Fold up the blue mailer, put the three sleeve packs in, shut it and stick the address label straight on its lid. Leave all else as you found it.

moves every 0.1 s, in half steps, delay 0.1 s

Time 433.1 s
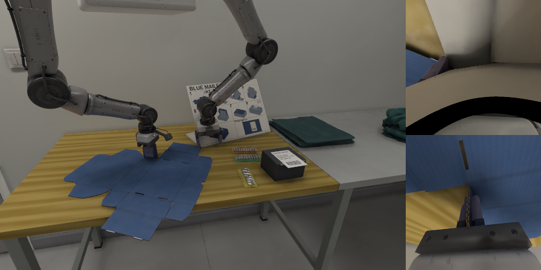C523 R442612457500600499475499403002e385529411 L505612487507599513598491517094e558509493

hold
hold
hold
hold
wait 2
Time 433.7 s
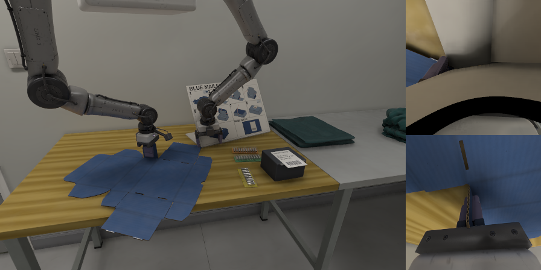C523 R441612457500600499475499403002e385529411 L505612487506599513598491518094e558509493

hold
hold
hold
hold
hold
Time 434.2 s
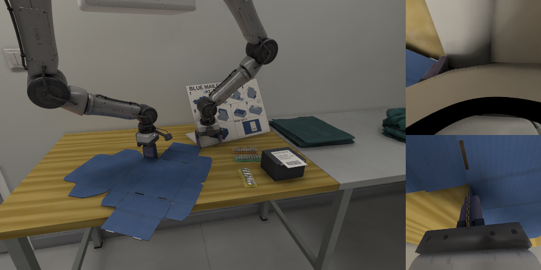C523 R441612457500600499475499403002e385529411 L505612487507599513598491518094e558509493

R461518476
hold
hold
hold
hold
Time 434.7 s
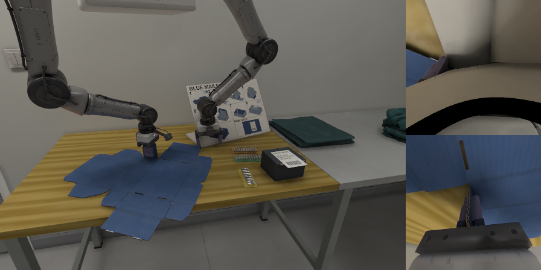C523 R441612457500600499475499403002e385529411 L505612487507599513598491518094e558509493

R461518474
hold
hold
hold
